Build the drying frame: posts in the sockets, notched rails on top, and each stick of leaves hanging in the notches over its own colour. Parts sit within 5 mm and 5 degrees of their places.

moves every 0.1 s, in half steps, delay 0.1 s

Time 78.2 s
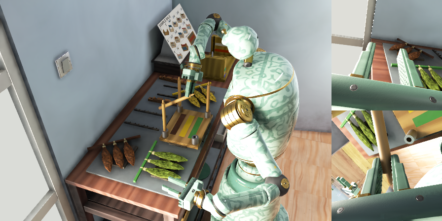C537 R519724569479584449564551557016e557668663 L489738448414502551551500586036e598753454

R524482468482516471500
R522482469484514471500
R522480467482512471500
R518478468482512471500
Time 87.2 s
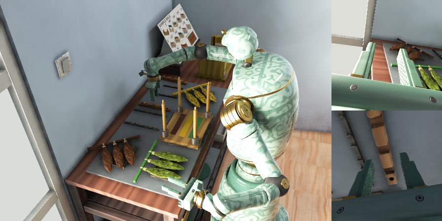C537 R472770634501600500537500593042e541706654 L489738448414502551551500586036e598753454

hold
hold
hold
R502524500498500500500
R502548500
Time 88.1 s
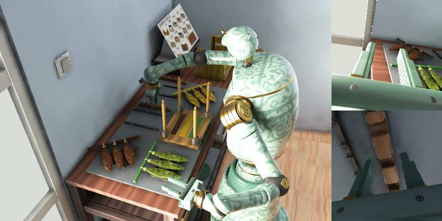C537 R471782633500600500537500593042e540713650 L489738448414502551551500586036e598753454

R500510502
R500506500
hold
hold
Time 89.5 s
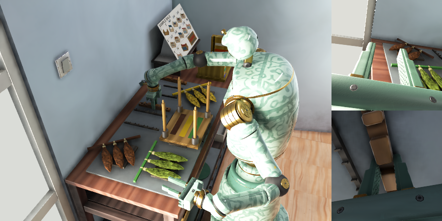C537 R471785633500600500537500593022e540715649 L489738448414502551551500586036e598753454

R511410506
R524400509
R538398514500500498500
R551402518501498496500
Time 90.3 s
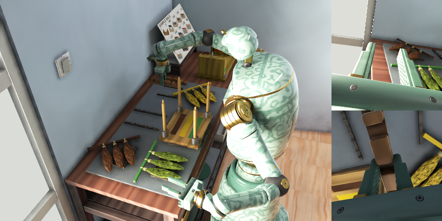C537 R488745638501600500536499593022e552691666 L489738448414502552552501586036e598753454

R570416485
R572420474
R574426466
R574436456
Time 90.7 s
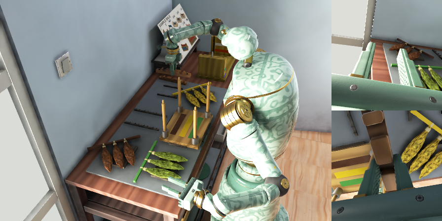C537 R503727634500600501536499593022e562679672 L489738448414502551552500586036e598753454

R576450443498502500500
R575468431
R572488425
R560502428
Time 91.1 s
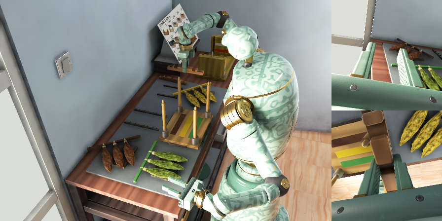C537 R519718621500600500536500593022e569669672 L489737448414502551551501586036e598753454

R543514444
R527518466
R515512485
R505504495
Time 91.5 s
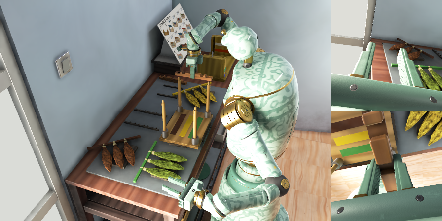C537 R528721610500600500536500593022e568666670 L489738448414502551551500586036e598753454

hold
hold
R500502498
R500508498500502500500
R500510500
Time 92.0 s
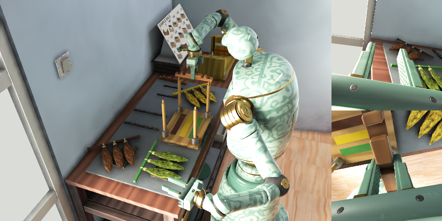C537 R528721610500600500536500593022e568666670 L489738448414502551551500586036e598753454

R500508500
R500508500
R500508500
R500506500
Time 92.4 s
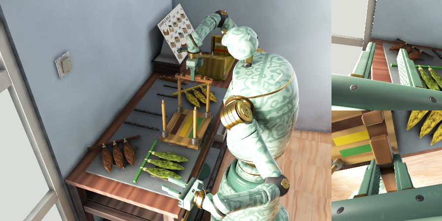C537 R527723610500600500537500593022e567667670 L489738448414502551551500586036e598753454

R502506500
hold
hold
hold
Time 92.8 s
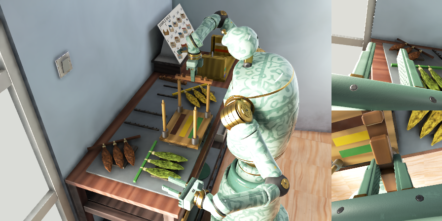C537 R528724610500600500537500593022e567667670 L489738448414502551551500586036e598753454

R500512502
R500522502
R500526500
R500524500
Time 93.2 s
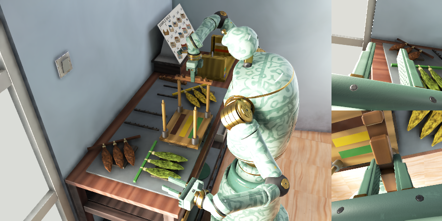C537 R528726610500600500537500593022e567668670 L489737448414502551551500586036e598753454

hold
R502516502
R500514502
hold
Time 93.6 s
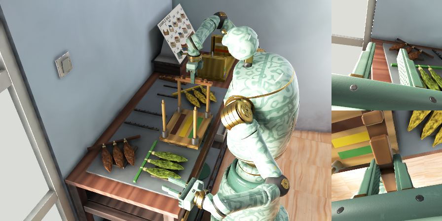C537 R528727610500600500537500593022e566669670 L489738448414502551551500586036e598753454

R500512502
R500506502
R502500502
R502500502500500500500
R502500500500500500520
hold
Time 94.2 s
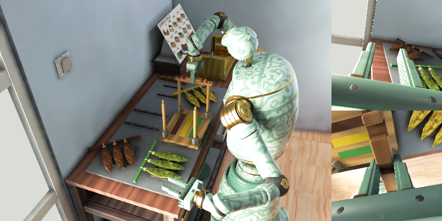C537 R528727610500600500537500593022e567669671 L489738448414502551551500586036e598753454

hold
hold
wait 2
R500472500
R499448504500502502500
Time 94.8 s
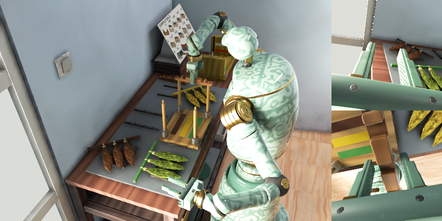C537 R528727610500600500537500593042e566669671 L489738448414502551551500586036e598753454

R495450526502506510500
R491464553505508515500
R484484579506508517500
R479504594505506515500e548540543
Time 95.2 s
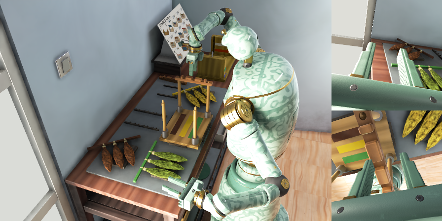C537 R526717618492600503541501591042e573665672 L489738448414502551552500586036e598753454

R474524598505504513500
R469538595507504513500
R468548589506504511500
R465552585506504511500
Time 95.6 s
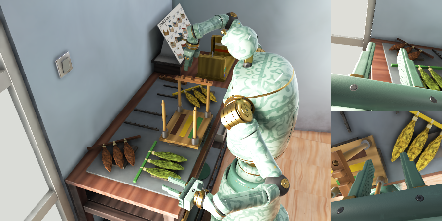C537 R520723639482598507544502590042e583675681 L489737448414502552552501586036e598753454

R467554585506502509500
R469556584506502509500
R471556586506502509500
R473556585506500509500
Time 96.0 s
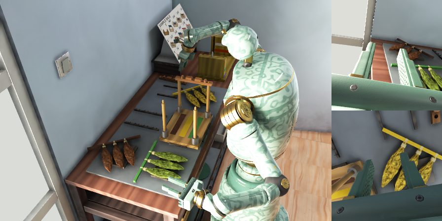C537 R513735658476597511546502589042e589686686 L489737448414502551552500586036e598753454

R477558585506500509500
R481560584506500507500
R483562585505500505500
R485562583503500505500
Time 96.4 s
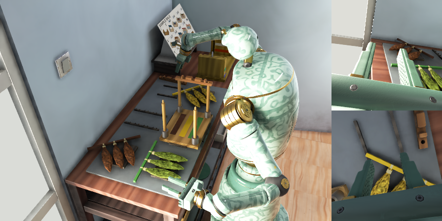C537 R509748677472595514546501589042e593695688 L489737448414502551552501586036e598753454

R485562583
R485564581
R485562573
R487556564
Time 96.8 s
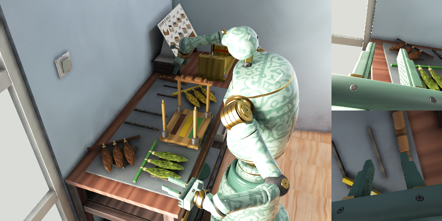C537 R506762695470594515546501589042e594702688 L489737448414502551551501586036e598753454

R488546548
R490534529
R494518511
hold
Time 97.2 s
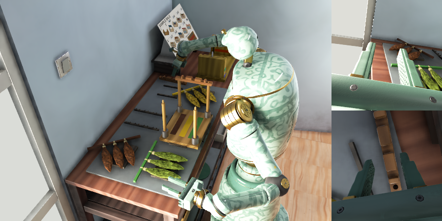C537 R503771704470594515546501589042e591706687 L489737448414502551551501586036e598753454

hold
hold
R493522506
R488544509502500500500
R486550509
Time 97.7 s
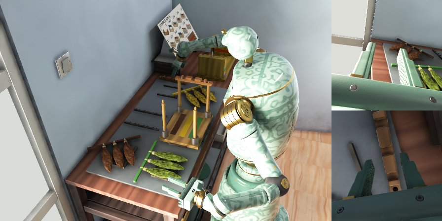C537 R503773704470594515546501589042e589707687 L489737448414502551551500586036e598753454

R487542507500500500500e474512491
R491530504
R493518504
R496510501
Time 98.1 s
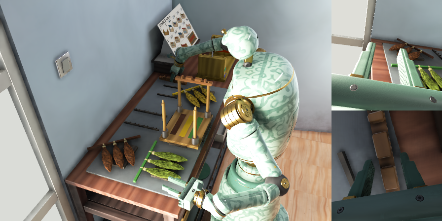C537 R500783706470594515546500589042e584711685 L489737448414502551551501586036e598753454

R500504500
hold
hold
R500500500500500500460
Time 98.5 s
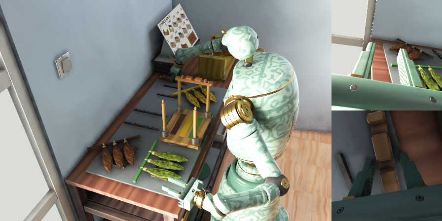C537 R499784706470594515546500589042e584712685 L489737448414502551551500586036e598753454

R500500500500500500460
R500498500500500500460
hold
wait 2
R500500500500500500476
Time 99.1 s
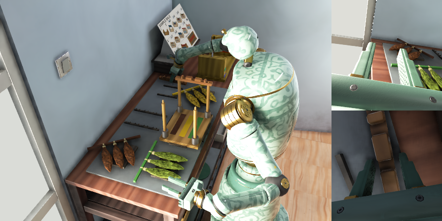C537 R499784706470594515546500589024e583712685 L489738448414502551551500586036e598753454

hold
hold
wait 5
R502468500
R501436496
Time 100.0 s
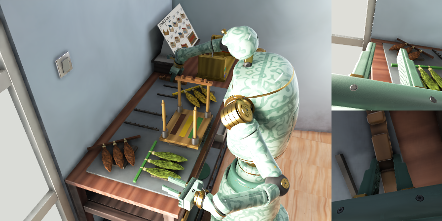C537 R499784706471594515546500589022e583712685 L489738448414502551551501586036e598753454

R503418477
R506416454
R509416435
R508420423
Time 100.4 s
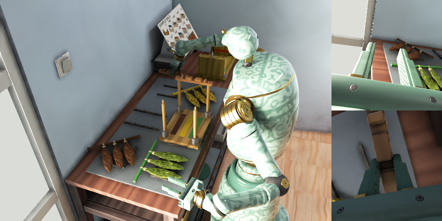C537 R500766700470594516546500589022e587705687 L489737448414502551551501586036e598753454

R509424416
R510428414500498498500
R510430414499498496500e489460496
R508430412
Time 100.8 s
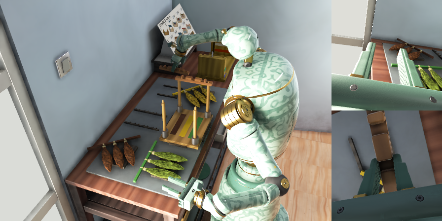C537 R502750681471594516545499589022e589698687 L489737448414502551551501586036e598753454

R507430410499498496500
R507430409
R504430411499498496500
R504432411
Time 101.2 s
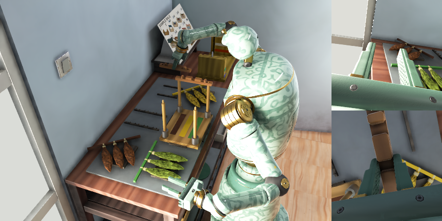C537 R504735662472595516545498589022e585689685 L489738448414502551551501586036e598753454

R503434409500496498500
R503434407
R502438405498498500500
R504444403498498500500
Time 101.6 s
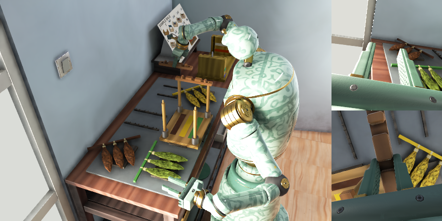C537 R504720642473595515543498590022e576677679 L489737448414502551551501586036e598753454

R507456400500496500500
R508464396
R505478390498496502500
R505490389498496502500
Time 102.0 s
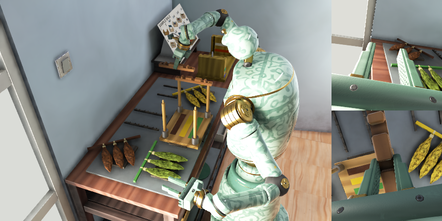C537 R505711620472595515541498591022e567665669 L489738448414502551551500586036e598753454

R505500389498496502500
R503504389499496504500
R501510389
R501514389498498502500
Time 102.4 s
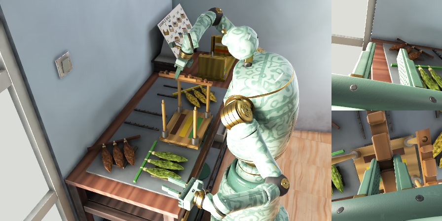C537 R505711595470594514539499592022e557657653 L489738448414502551551500586036e598753454

R499516392e457492413
R500516394e458502411
R501520398e467502411
R502522405e473504414
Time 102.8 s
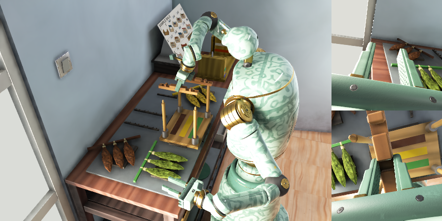C537 R505715571469594514539499592022e547654633 L489738448414502551551500586036e598753454

R501520430
R501518455
R499512478
hold
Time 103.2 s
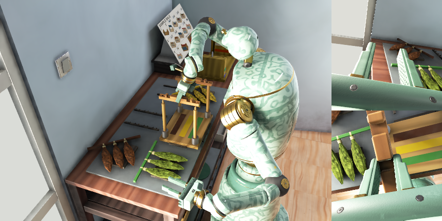C537 R505720557469594514538499592022e543655619 L489738448414502551551500586036e598753454

hold
hold
hold
R500504502500498502500
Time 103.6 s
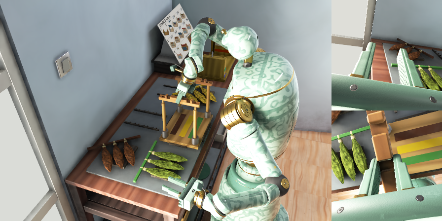C537 R505720557469594513538500592022e543656618 L489738448414502551551500586036e598753454

R498510502
R500510502
R500510500
R500510500
